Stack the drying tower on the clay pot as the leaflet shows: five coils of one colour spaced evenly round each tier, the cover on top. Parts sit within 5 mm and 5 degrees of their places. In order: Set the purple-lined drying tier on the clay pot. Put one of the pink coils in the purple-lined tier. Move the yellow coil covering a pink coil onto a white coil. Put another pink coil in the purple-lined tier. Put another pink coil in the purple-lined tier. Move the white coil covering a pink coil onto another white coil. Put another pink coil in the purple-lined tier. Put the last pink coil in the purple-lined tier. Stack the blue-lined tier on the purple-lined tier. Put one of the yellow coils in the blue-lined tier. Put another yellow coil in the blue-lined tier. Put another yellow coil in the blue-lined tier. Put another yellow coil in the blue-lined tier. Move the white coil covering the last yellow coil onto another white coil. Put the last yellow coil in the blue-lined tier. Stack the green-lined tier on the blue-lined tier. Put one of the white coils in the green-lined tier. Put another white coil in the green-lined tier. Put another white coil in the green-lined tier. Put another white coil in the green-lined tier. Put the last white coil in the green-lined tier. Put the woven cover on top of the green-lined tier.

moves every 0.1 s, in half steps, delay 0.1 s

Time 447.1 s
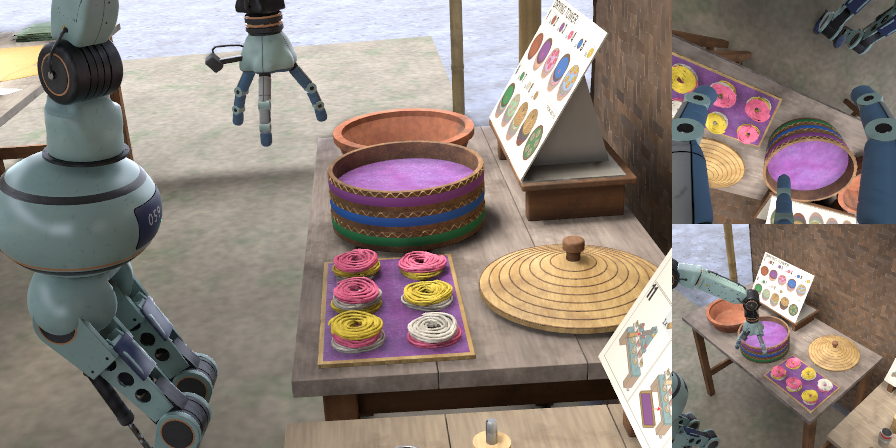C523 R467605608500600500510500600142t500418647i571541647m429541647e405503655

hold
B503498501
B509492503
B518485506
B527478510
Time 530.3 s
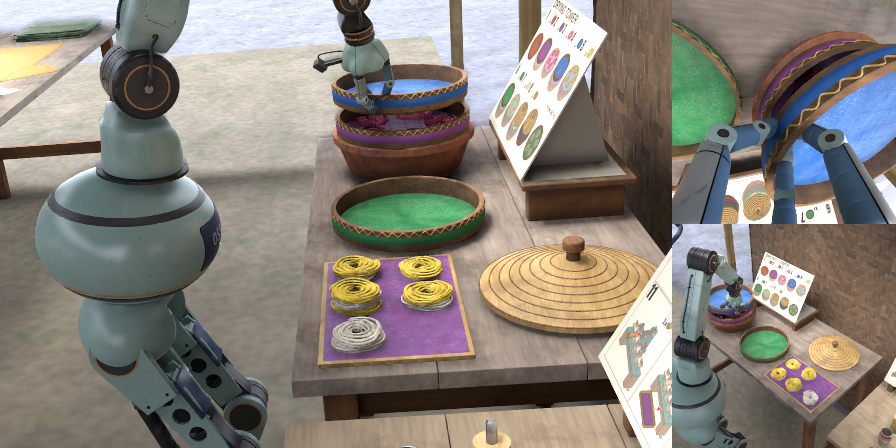C523 R510625703514595529541468586002t500485645i505503645m496504646e445505654

R500498500504500499500
hold
R500496500504500499500
hold
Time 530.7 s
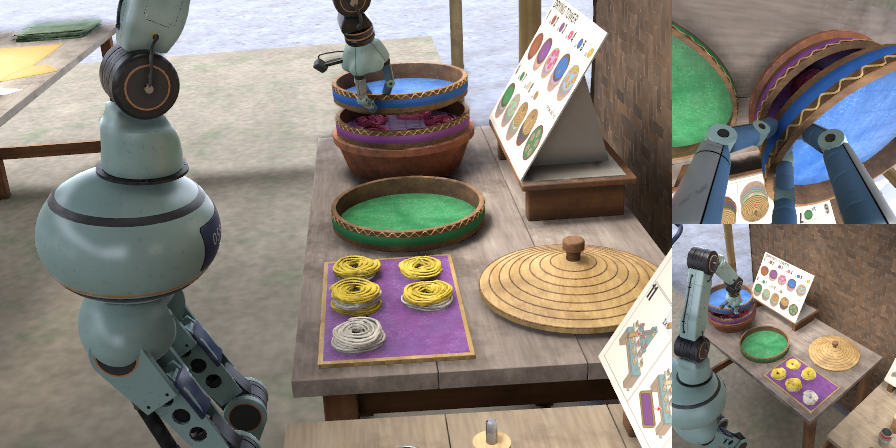C523 R510625704514594530541467585002t500485645i505503645m496504646e446505654

R500498500
R500502500m536477457
R501518499
R504534499
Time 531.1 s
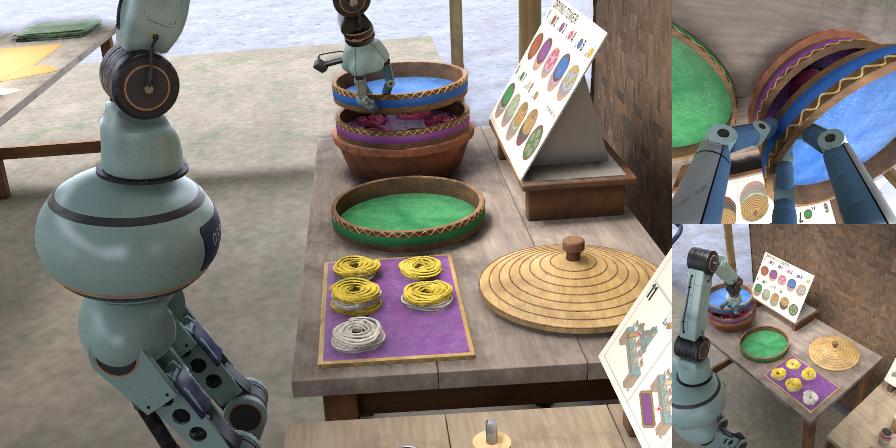C523 R510626704514594530540466585002t500485645i505503645m496504646e446505654

R504540499
R501536499
R499522499
R500512500500500500500t500524486i471484474m530481470
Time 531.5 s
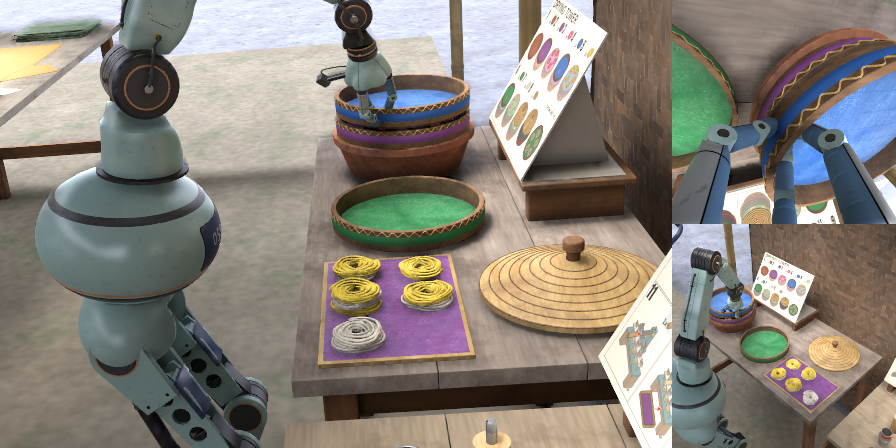C523 R510634703514594530541467585002t500485645i505503645m496504646e451509657

Rt500508496i489494493m512493492
Rt500499500i501500500m499500500
Rt500497500i502501500m498501500
Rt500496500i504502500m496502500
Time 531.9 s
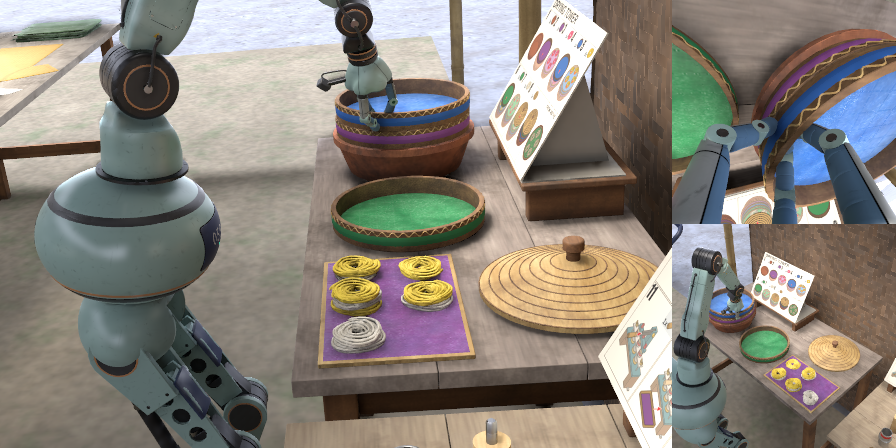C523 R510635703514594530541467585005t500484645i506505646m495505646e452509657

Rt500492501i511505500m488506500
Rt500491501i512506500m486506500
Rt500497501i509504501m490504500
Rt500504500i503501500m497501500
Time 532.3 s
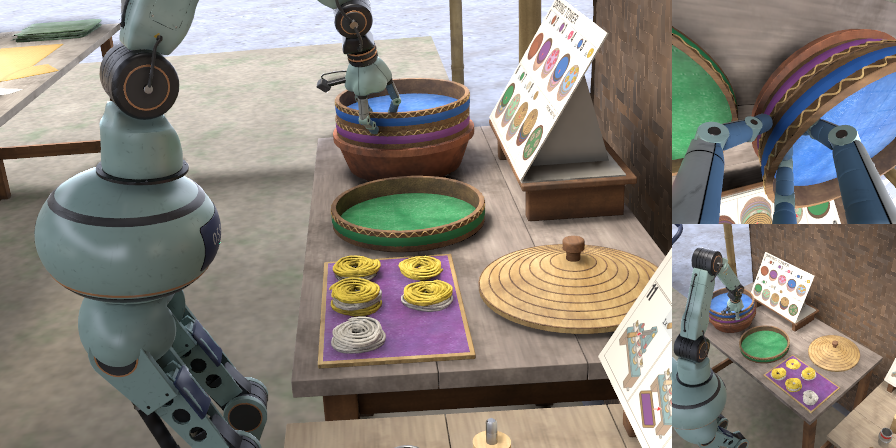C523 R510635703514594530541467585024t500476646i515509646m485510646e452509657

Rt500505500i500500501
R500498500
R500486500
R500470500
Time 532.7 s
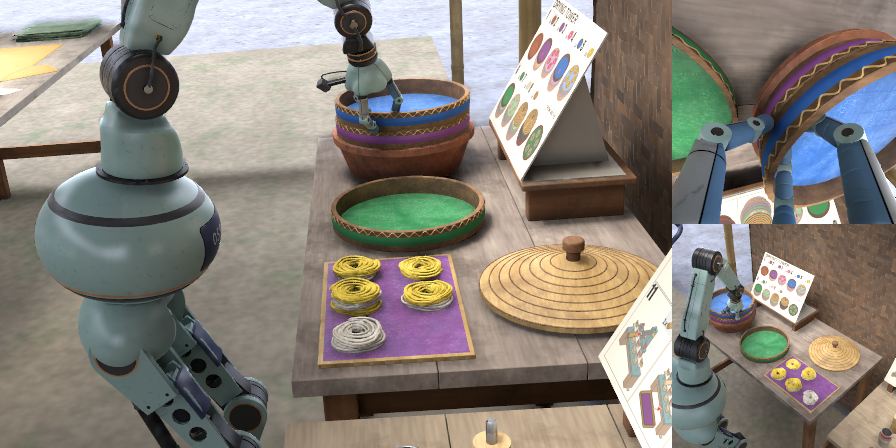C523 R510635703514594530541467585026t500479646i518511647m482511646e452509657

R499458499499504501500
R497454492499510501500t500493500i505503499m495503500
R496458473497520503500t500482500i516509499m484509500
R492468452494528503500t500471500i525515500m475514500
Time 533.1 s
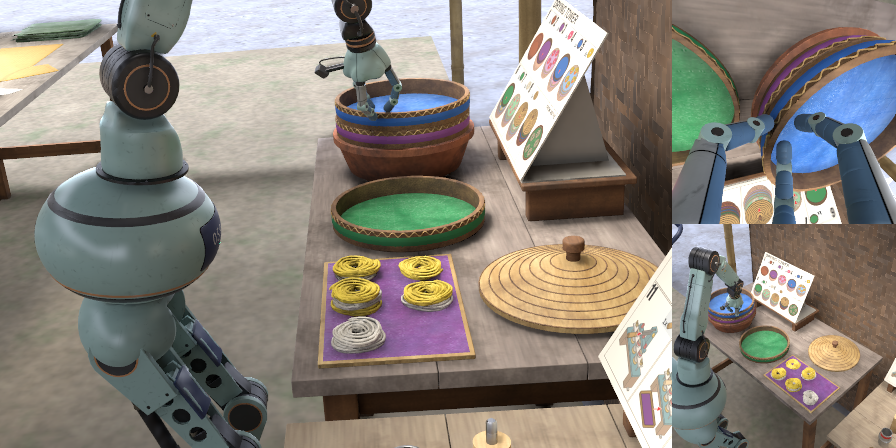C523 R510627702515594529544467584028t500478646i519511647m481511646e446506655

R490482434493532504500t500476500i522513500m478512500
R489492421494534506500
R487500414493536507500
R489506412492536506500
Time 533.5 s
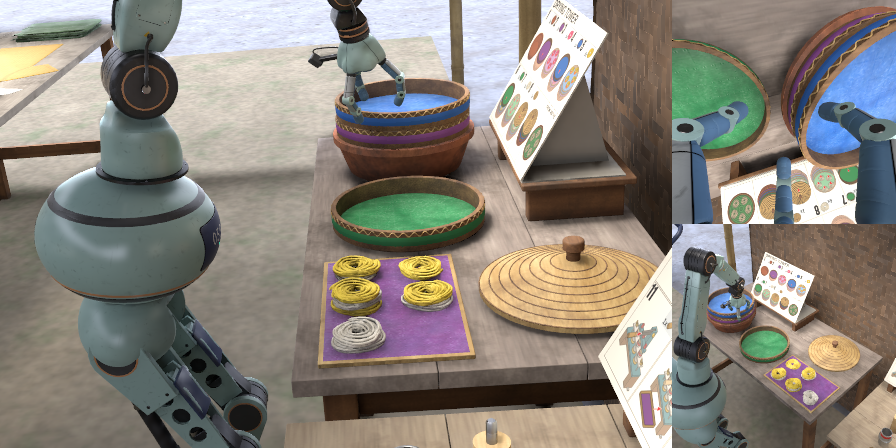C523 R508622688518596522563472572085t500449647i543525647m457525646e439502649

R489512409493536507500m499501500
R489516409493538507500
R490520411493536507500
R490524414496536507500
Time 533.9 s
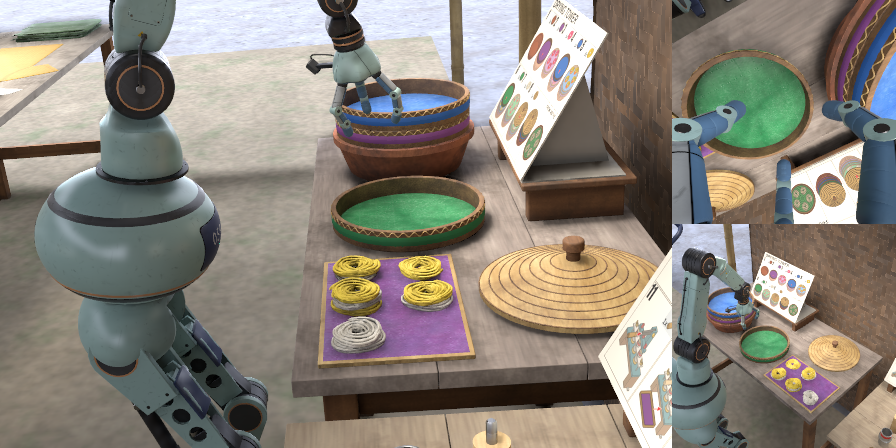C523 R506624669518598513582478553089t500448647i545526646m455526646e436500645

R489526409496536507500
R489526407496536507500
R489528404496538507500
R490530405497536508500
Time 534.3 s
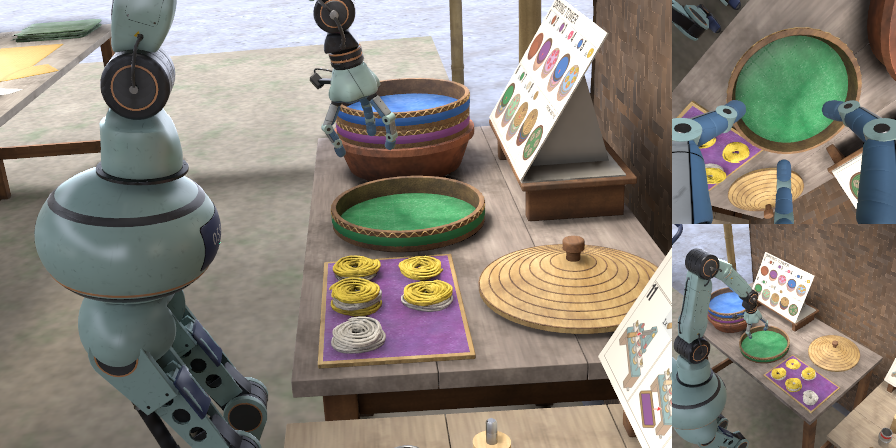C523 R504630649515599506594484530089t500448647i545526646m455526646e438501641

R490530402497536508500
R489532398497536508500
R489532395497536508500
R490532397497534508500
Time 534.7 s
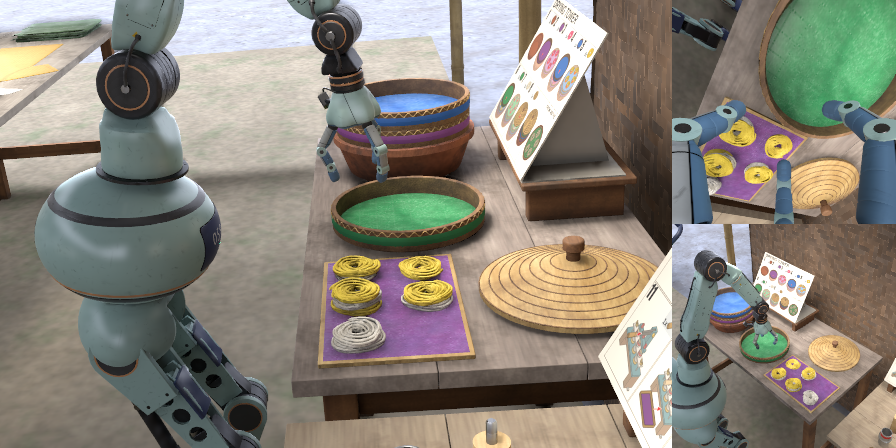C523 R501636627510599502599490503089t500448647i545526646m455526646e444504636

R489534395499532507500
R489534395499530507500
R490532397499528507500
R490534397500526506500
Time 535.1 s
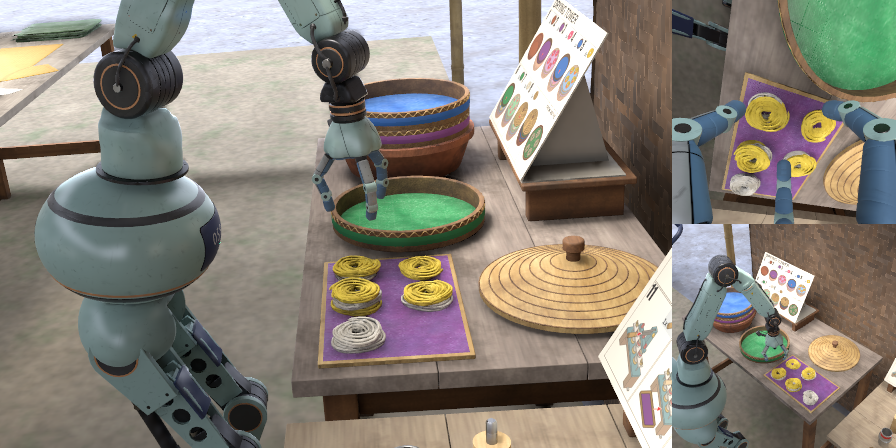C523 R499643605504600500598496479089t500448647i545526646m455526646e451509626

R489534398500524506500
R490532400499522504500
R492528412499512501500
R492524426499506501500
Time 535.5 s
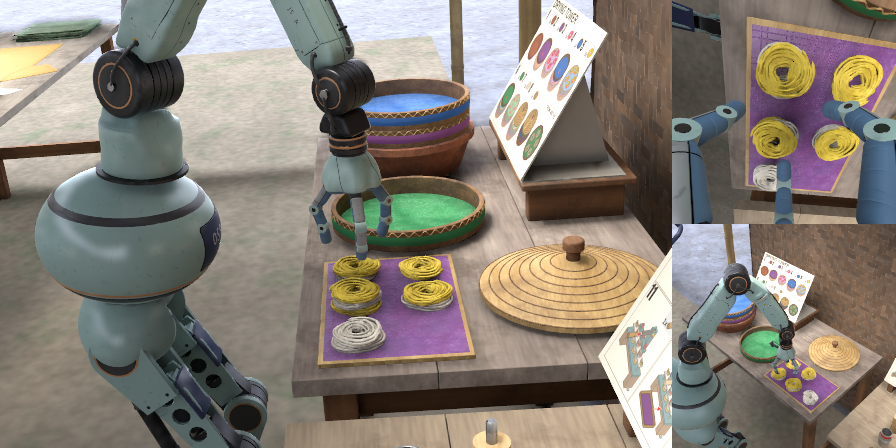C523 R497650583500600501592500461089t500448647i545526646m455526646e457516613

R494518446
R497512466
R497506483
hold
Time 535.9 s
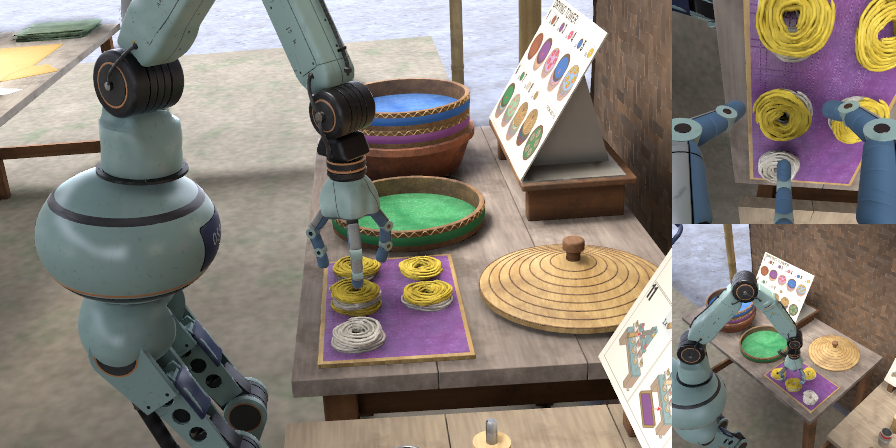C523 R495654570499600500591501458089t500448647i545526646m455526646e459520605

hold
R501500501
hold
hold
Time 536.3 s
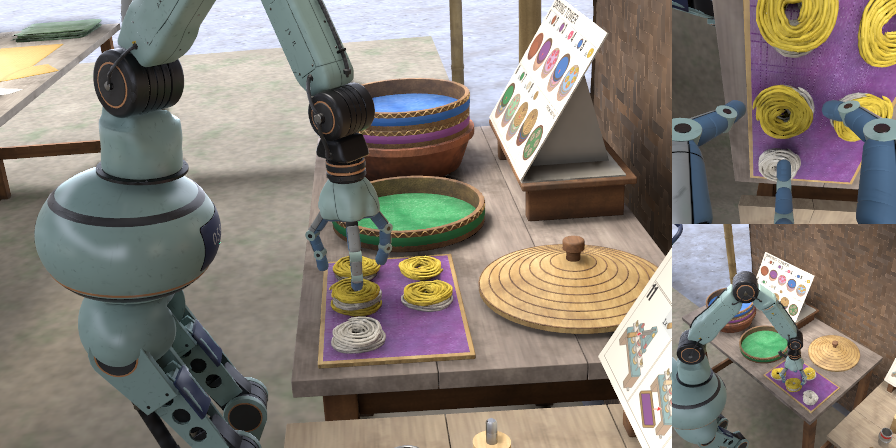C523 R495654570500600500591500459089t500448647i545526646m455526646e459521605

R499516499
R497532500
R497538500
R500534500t500504500i496498500m504498500
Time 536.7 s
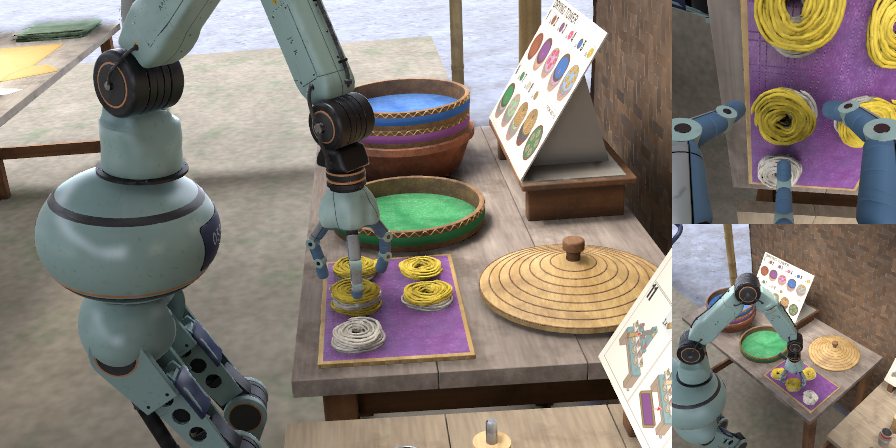C523 R495659570499600500591501459089t500448647i545526646m455526646e460523604

R500524500t500510499i488493499m512493499
R500512500t500504500i497498500m503498500
R500504500t500512499i485491498m515492498
Rt500499501i502501501m498501501
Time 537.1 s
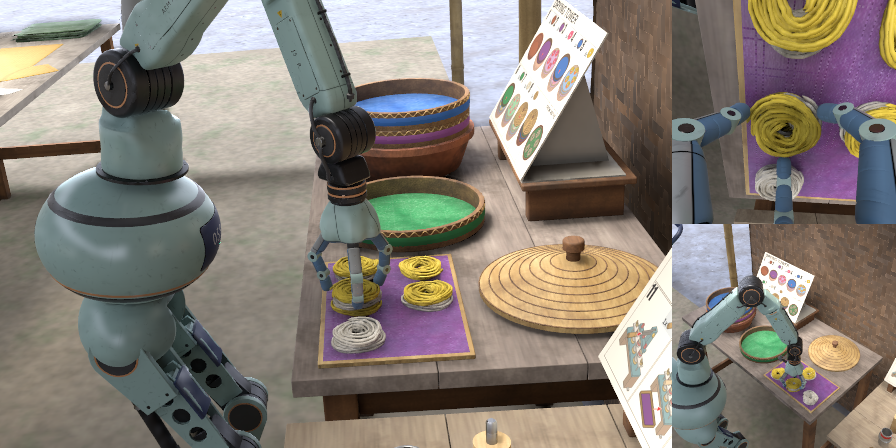C523 R495663570500600500591500459076t500453646i540523646m460523646e463526602

R500502500t500505500i494496500m506496500
Rt500518496i478487494m523487494
Rt500531491i463479485m537479485
Rt500532490i462478483m538478483
Rt500526493i468481488m532481488
Rt500520496i475485492m526485492
R500498500t500515497i481489495m520488495
R500486500t500511498i485491496m516491496
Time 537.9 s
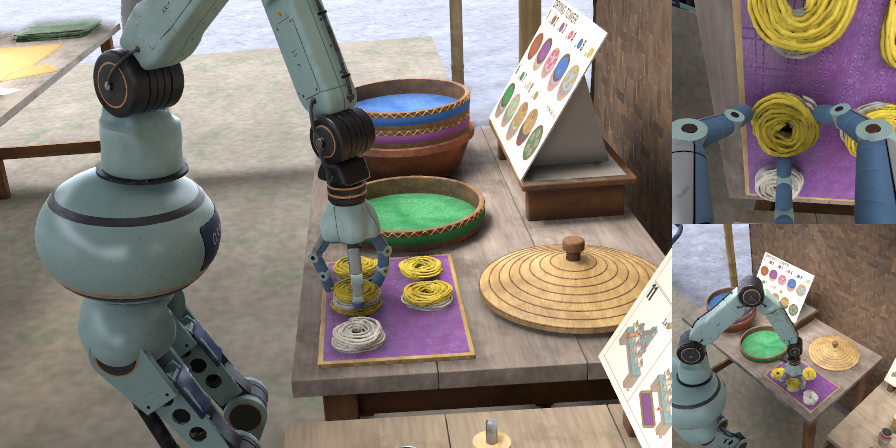C523 R495663570500600500591500459071t500456646i537521646m462522646e463526602

R500470503t500509499i487493498m513492498
R500460517t500508499i489494498m512493498
R503452537t500509499i488494498m513493498
R506450562t500511498i486492497m515492497
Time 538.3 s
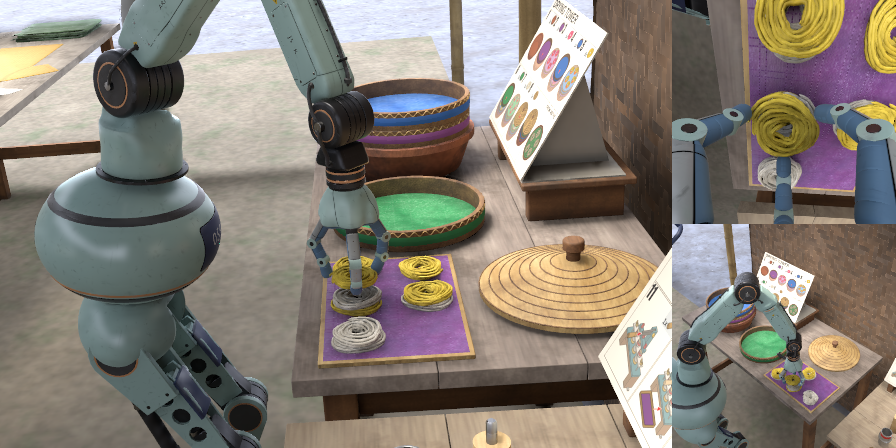C523 R495657572500600500591500459073t500455646i538522646m461522646e460522604

R507454583t500513497i484491496m517491496
R508458596
R508460599
R508464599t500512498
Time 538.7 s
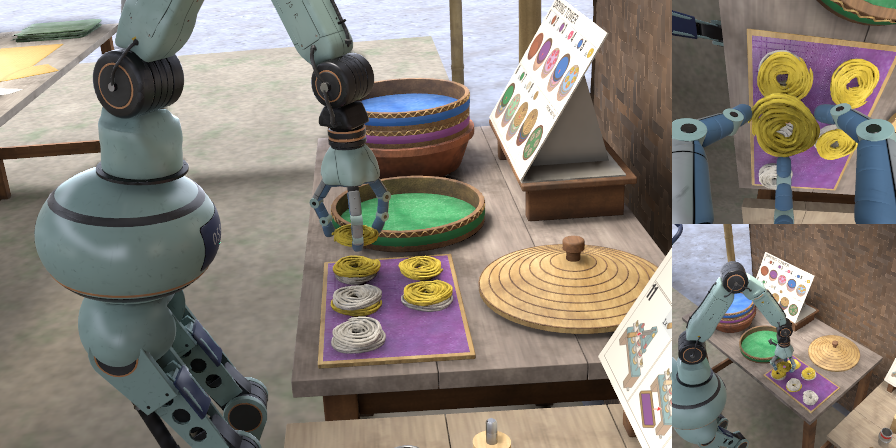C523 R496647591500600499591500459073t500455646i538522646m461522646e455513617

R508464602
R510466603
R511466605t500511498m516491496
R508468605i485492497
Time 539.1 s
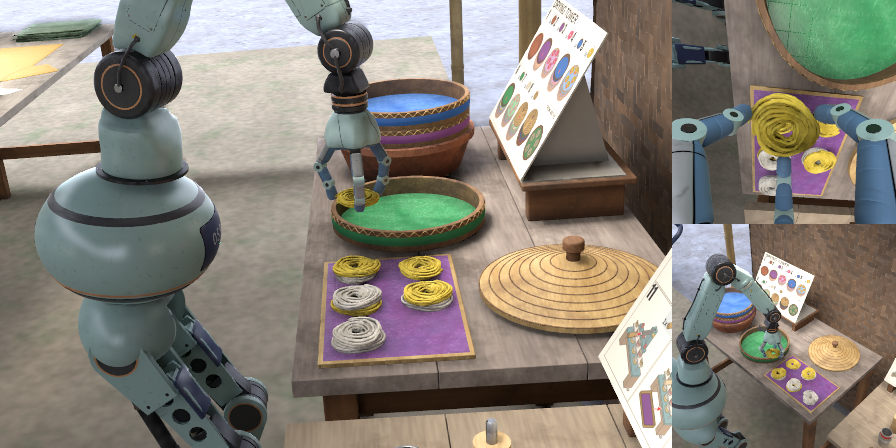C523 R498639613500600499591500459073t500455646i538522646m461522646e449507629

R510468606
R510472603
R510472603
R510472606
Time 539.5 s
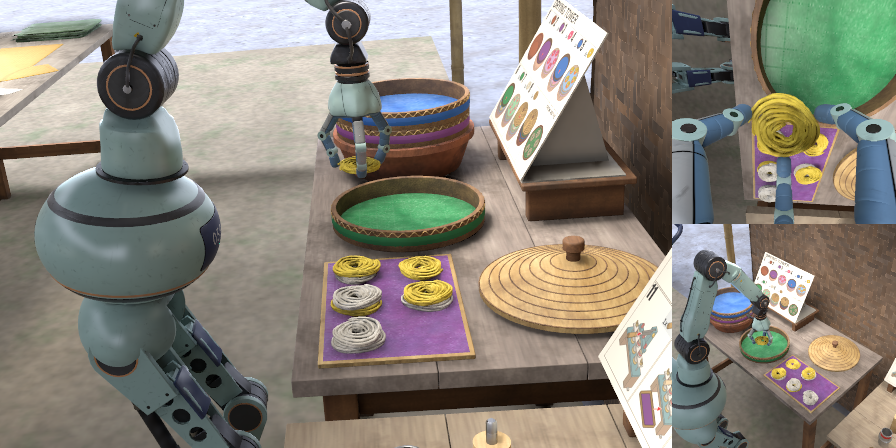C523 R500632636500600499591500459073t500455646i538522646m462522646e443503638

R511474605
R511476605
R511478607
R513480606
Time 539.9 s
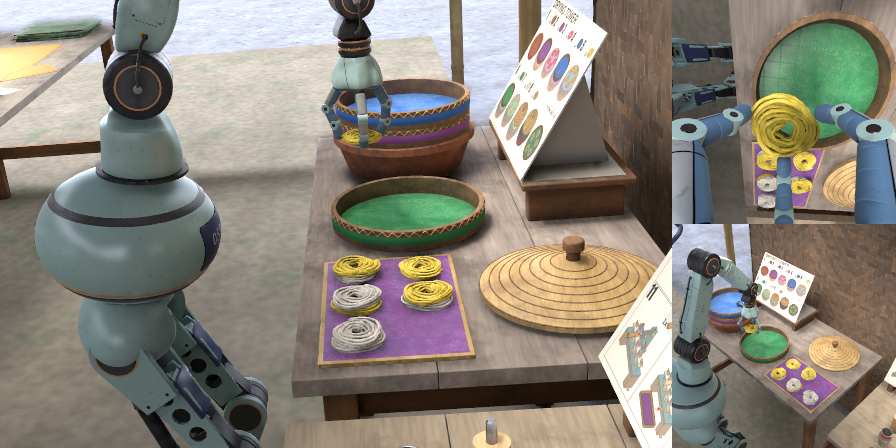C523 R502626659500600499591500459073t500455646i538522646m462522646e441502645

R511482607
R511486607
R513488609
R513490609
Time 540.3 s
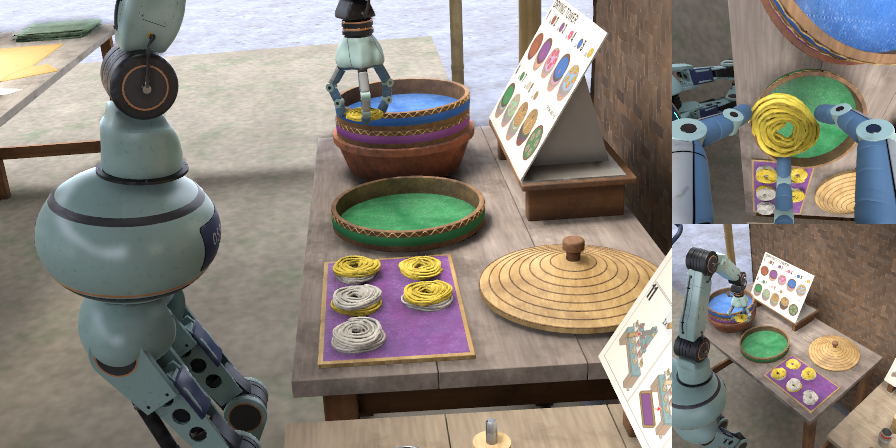C523 R504622682500600499591500459073t500455646i538522646m462522646e443504651

R511492610
R510498609
R510502606
R510506592
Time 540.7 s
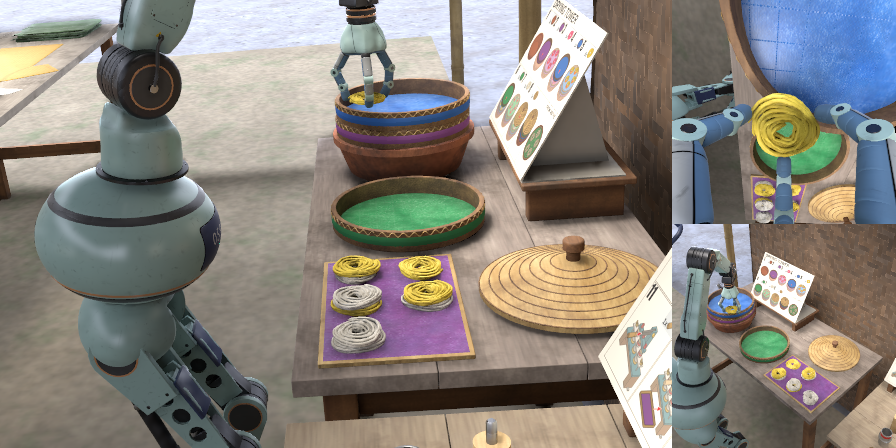C523 R505621706500600499591500459073t500455646i538522646m462522646e448508661

R508508576
R507506555
R504504535
R501504518
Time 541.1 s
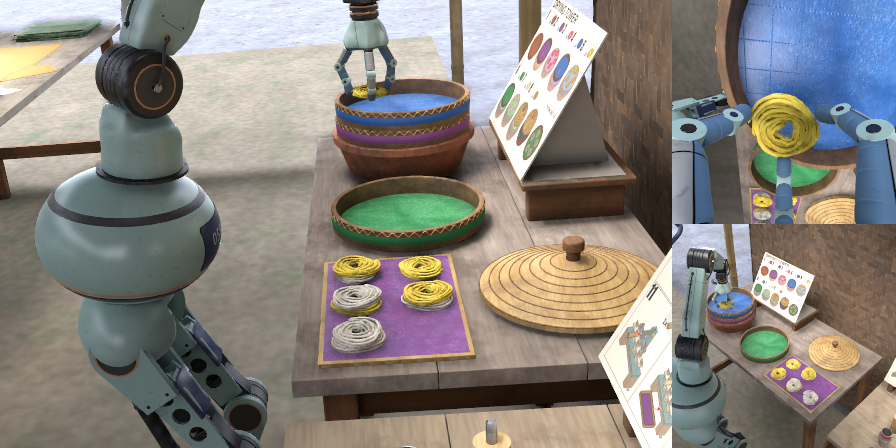C523 R507622721499600499591500459073t500455646i538522646m462522646e452513670

R501502504501500499500
hold
hold
R501522501
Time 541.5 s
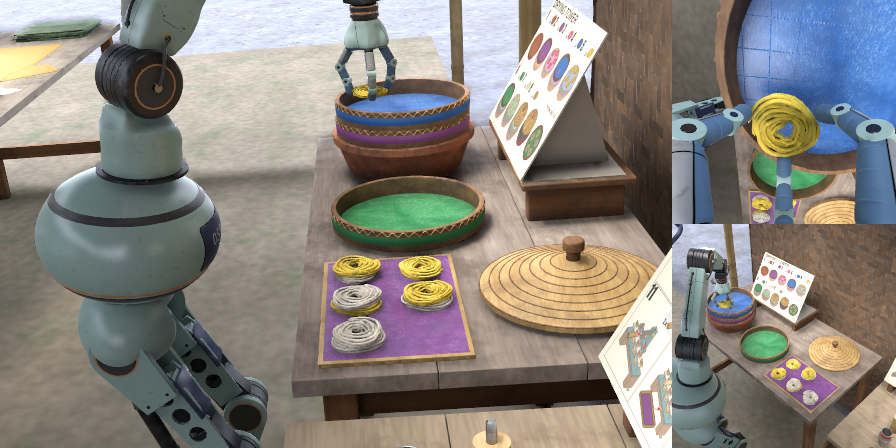C523 R507623722500600500591500459073t500455646i538522646m462522646e453514672

R503546503
R503554500
R501546499
R500532500
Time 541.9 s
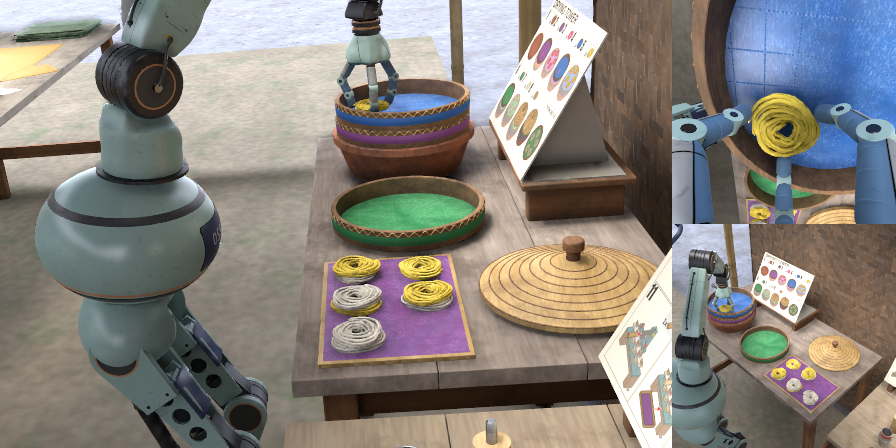C523 R508632722500600500591500459073t500455646i538522646m462522646e456517674

R500516500t500508499i488494498m512493498
R500508500t500503500i496498500m504498500
Rt500499500i501501500m499501500
R500500500t500497500i503501500m497502500
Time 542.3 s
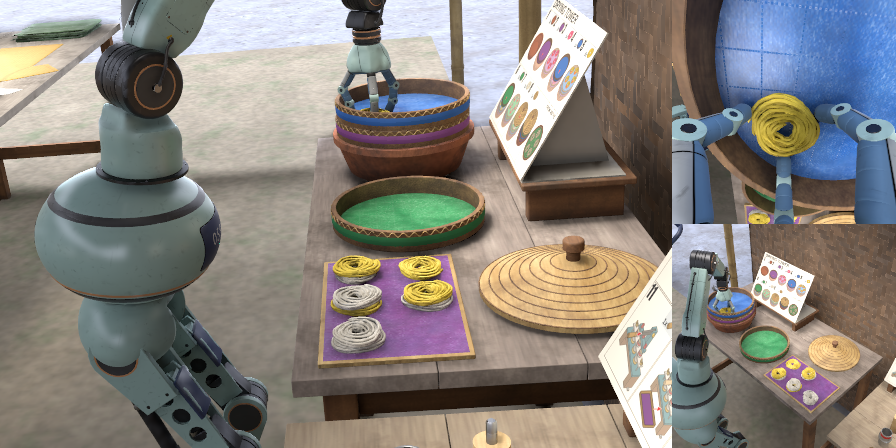C523 R508636722500600500591500459075t500454646i539523647m461523647e457519675

Rt500496500i503502500m497502500
hold
Rt500499500i502501500
hold
R500498500
R500486500
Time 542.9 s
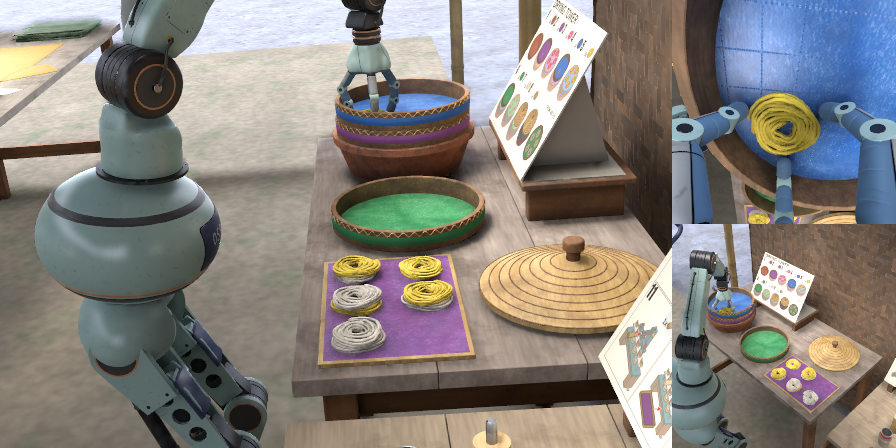C523 R508635722500600500591500459082t500451646i542525647m458524647e457519675

R500470500
R499454499500498500500
R499446496t500497500i503501500m497502500
R497452477500496500500
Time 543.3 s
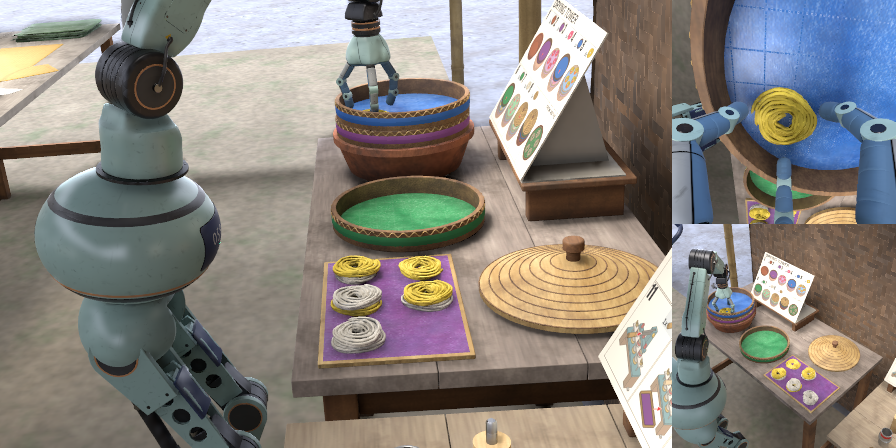C523 R508630722500600500591500459083t500451646i542525647m458525647e455516673

R496464456500492500500
R493474431500490500500i501501500
R489484412499488501500
R487494400499488501500
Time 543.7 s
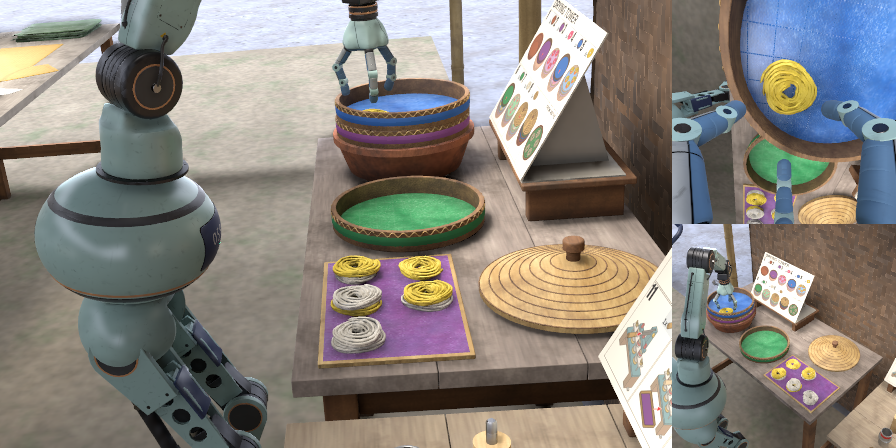C523 R507621713501600501593500464088t500448646i545526647m455526647e450511666

R487504397500488500500
R487514394500488500500
R487520397499488501500
R487524397497488500500
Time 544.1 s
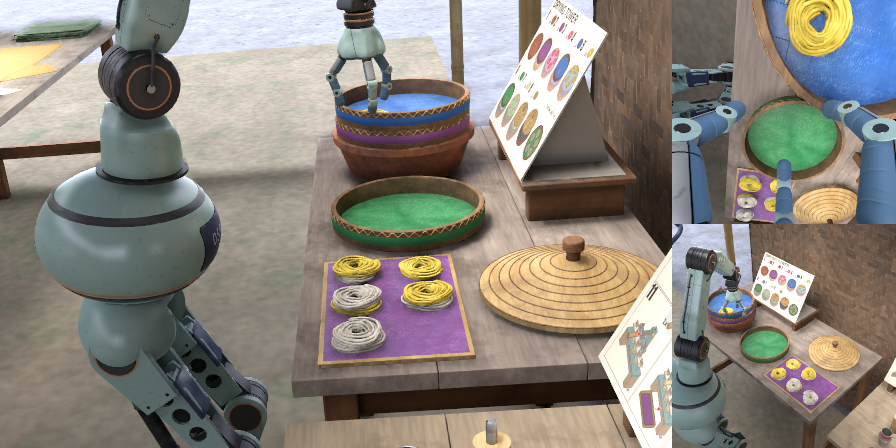C523 R504622691500600501596500473089t500448646i545526647m455526647e445505655

R489528401497490500500
R489532401497490500500
R490534402499490501500
R490536402500490500500
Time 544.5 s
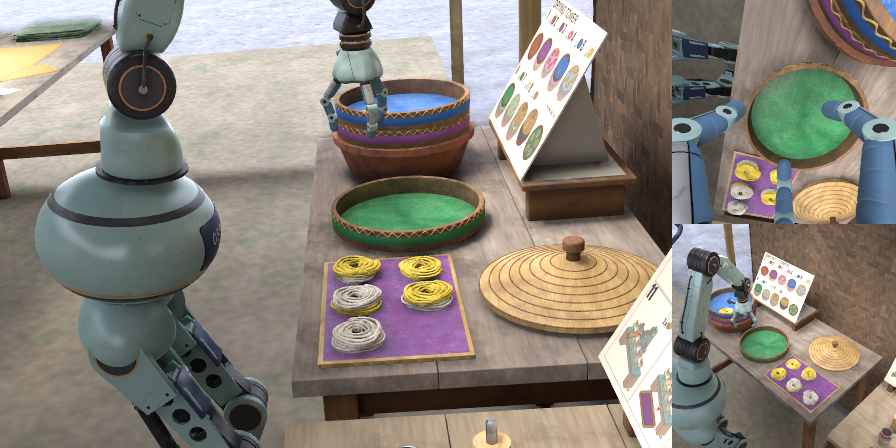C523 R502628668500600501598500481089t500448646i545526647m455526647e443503648

R490538402499490499500
R489540401497490500500
R489540404497490500500
R492540404497492500500
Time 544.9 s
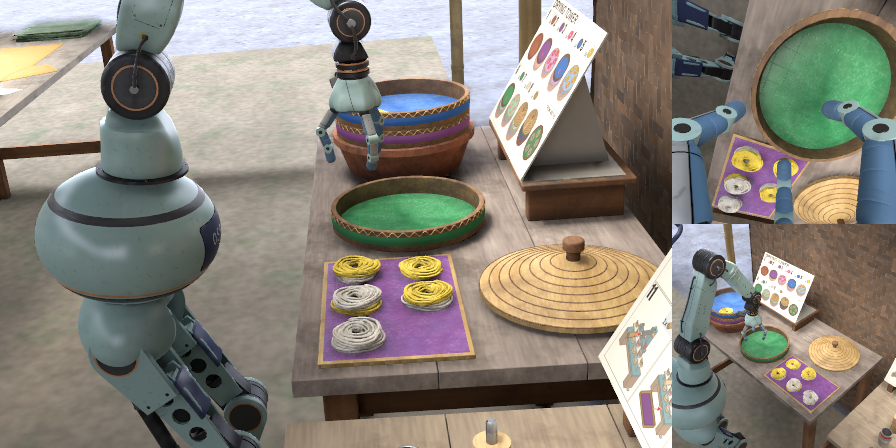C523 R500636647500600501599500489089t500448646i545526647m455526647e446504642

R492542404497492500500
R490542405499492499500
R490542405499492499500
R492542404497494500500
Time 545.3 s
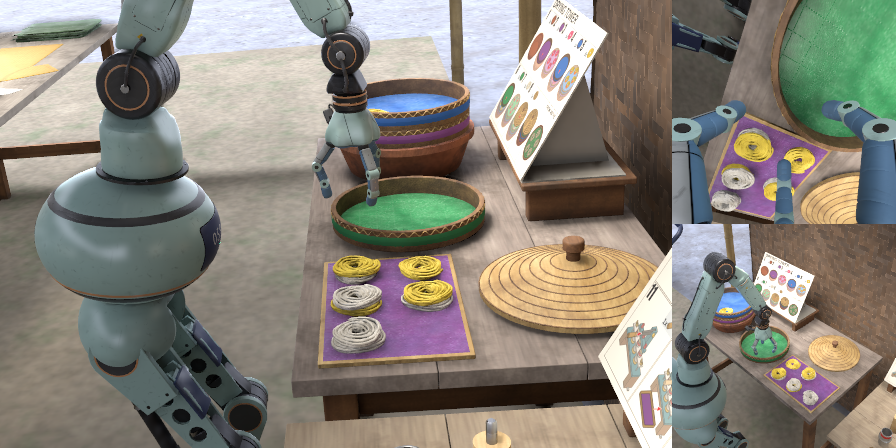C523 R498645625500600501600500496089t500448646i545526647m455526647e452508634

R492542407499496501500
R493536419499496501500
R494530432
R496522451
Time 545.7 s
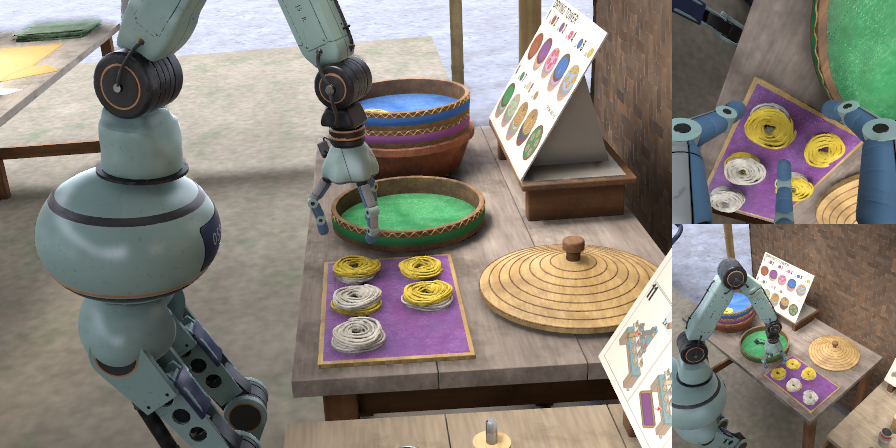C523 R496654606500600501600500500089t500448646i545526647m455526647e459514623

R497514469
R499508484
hold
hold
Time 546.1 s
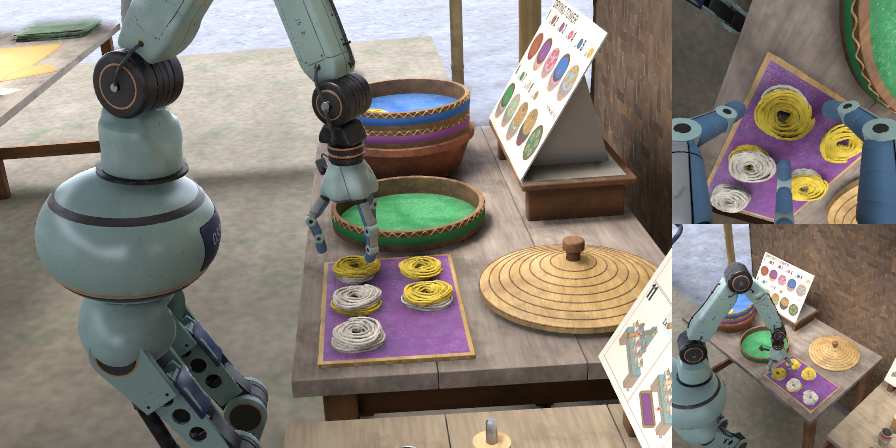C523 R495657598500600500600500500089t500448646i545526647m455526647e461517618

hold
R501516501
R503532503
R501536501
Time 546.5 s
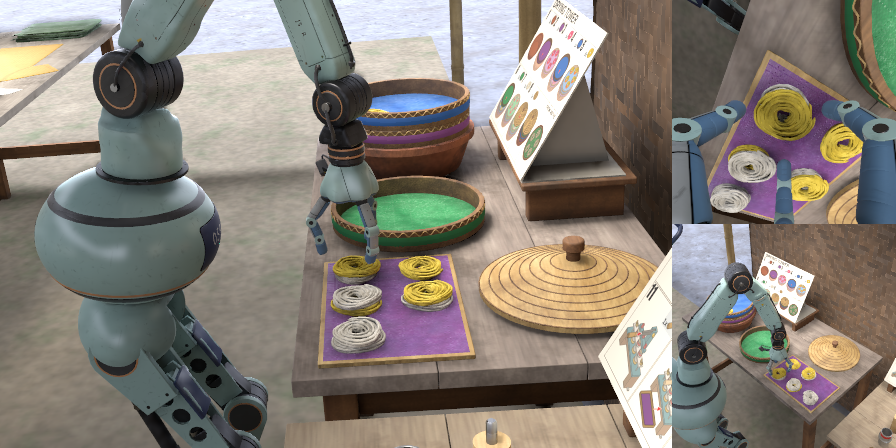C523 R495658598500600500600500500089t500448646i545526647m455526647e462518618

R500532500t500504500i496498500m504498500
R500524500t500510500i488493499m512493499
R500512500t500504500i497498500m503498500
Rt500512499i486492498m514492498
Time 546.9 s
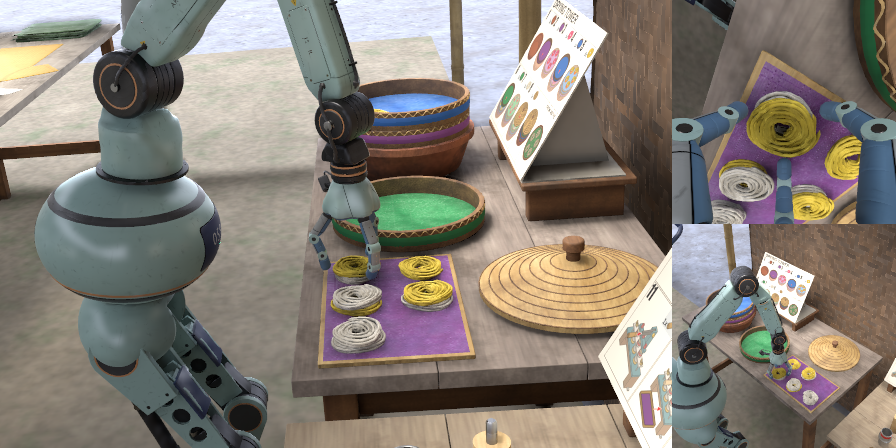C523 R495665598499600500600501500079t500452646i541524646m459524647e467522616

Rt500499500i502501500m498501500
R500502500t500505499i494496499m506496499
Rt500518496i478487494m522487494
Rt500530492i463479486m536478486
Rt500532490i462478483m538477483
Rt500528493i466480487m534480487
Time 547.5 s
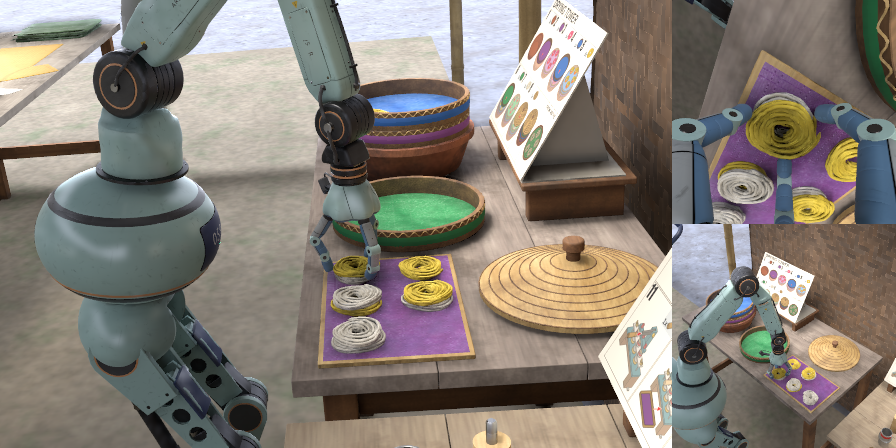C523 R495666598500600500600500500073t500455646i538522646m462522646e467523616

Rt500522495i473484491m528485491
R500498500t500514497i481488495m519490495
R500486500t500507499i490493498m510495498
R500472503t500503500i494496499m506498499
R504456513t500506500i491495499m509496499
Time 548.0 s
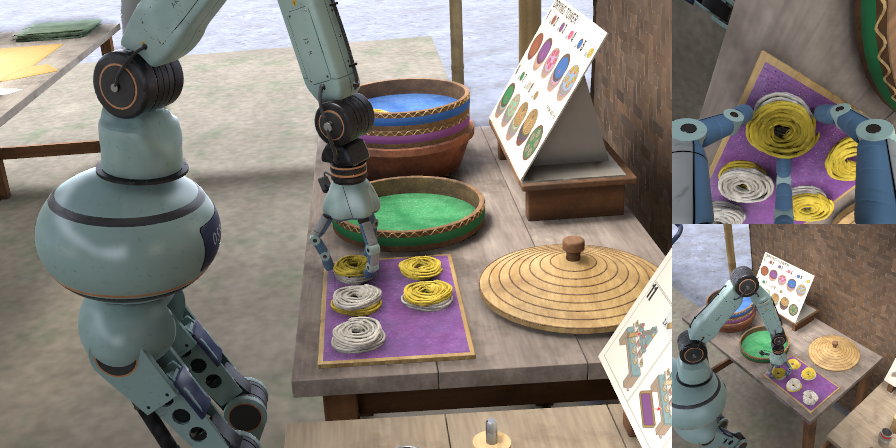C523 R495665598500600500600500500072t500455646i538522646m462522646e466522616

R511446528t500511498i485492497m514493497
R520444551500500500500t500517496i479488494m520489495
R528444571i479488494m521488495
R534446582t500516497m520488495
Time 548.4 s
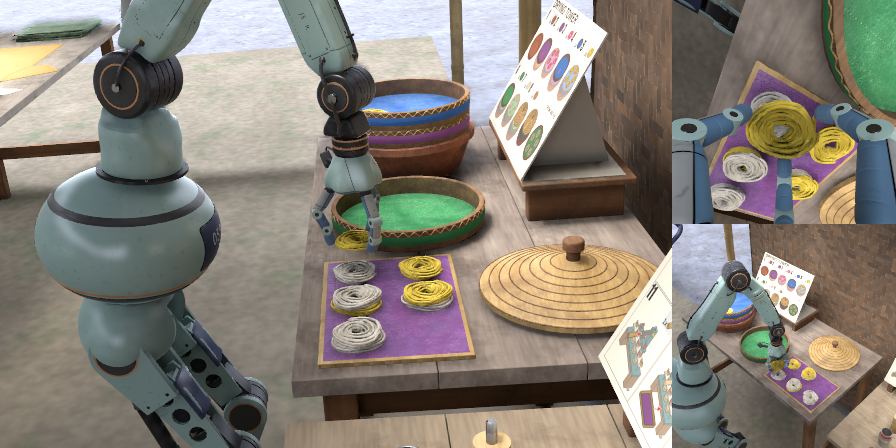C523 R498654604500600500600500500073t500455646i538522646m462523646e460515623

R535450586t500514498i482489496m519489496
R535456586t500512498i483490496m517490496
R535458589i485491497m515491497
R537458591t500511498m514492497
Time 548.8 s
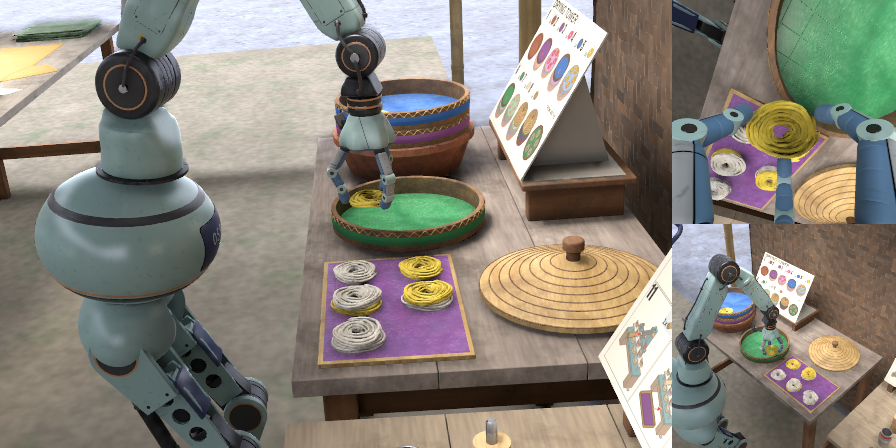C523 R505643623500600499600500500072t500455646i538522646m462522646e455509633

R537460591i486492497
R537462593
R535466592
R537468593
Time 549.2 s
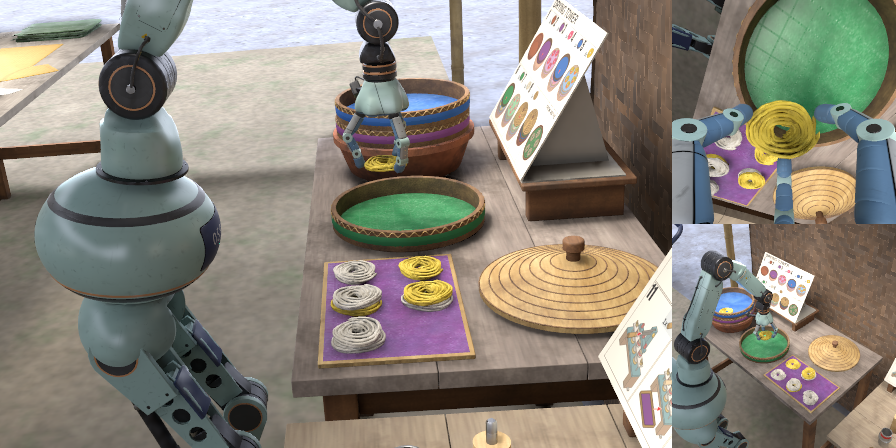C523 R513634643500600499600500500073t500455646i538522646m462522646e452508641

R538470592
R538470592
R537472593
R535476595i485491497
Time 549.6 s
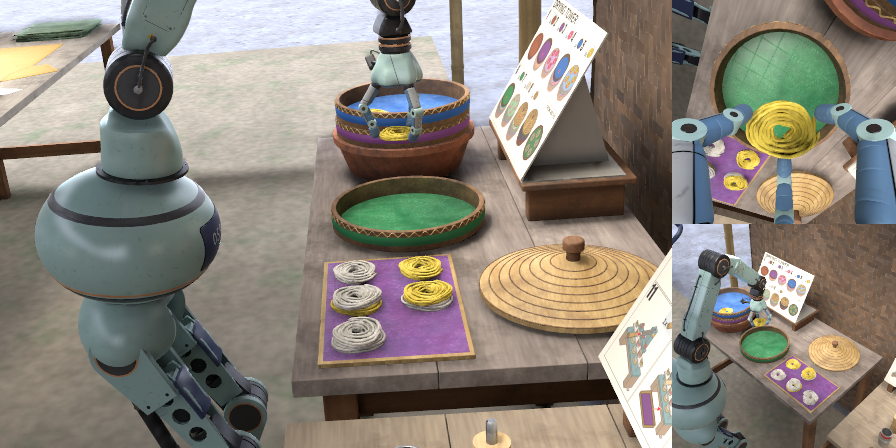C523 R521627664500600499600500500073t500455646i538522646m462522646e454509648

R535480595
R538482598
R537486596
R537490599
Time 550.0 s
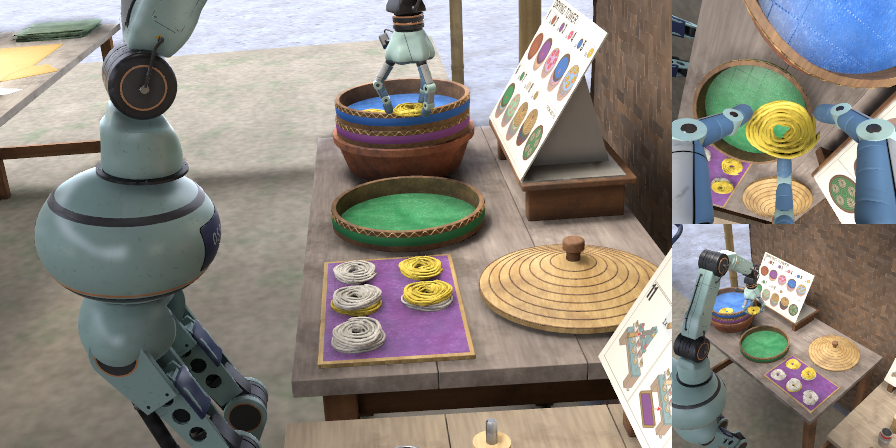C523 R528622685500600499600500500073t500455646i538522646m462522646e459514657

R535494598
R537496599
R537500599
R535504598
